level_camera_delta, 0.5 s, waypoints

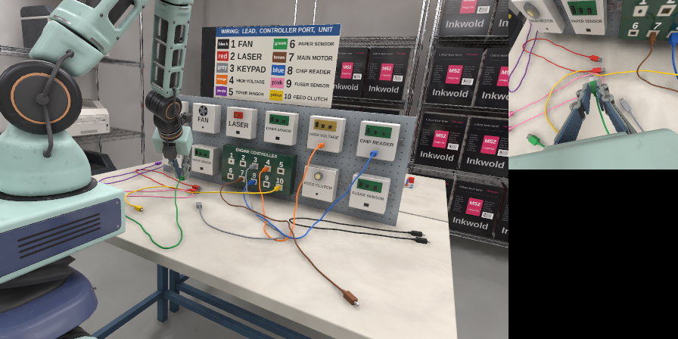R -210 276 991, 3 78 62, 100 1 -7, 15. Base. Camera 369, 2 24 97, 100 -7 0

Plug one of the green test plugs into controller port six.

R591516549513549495485 B500499500
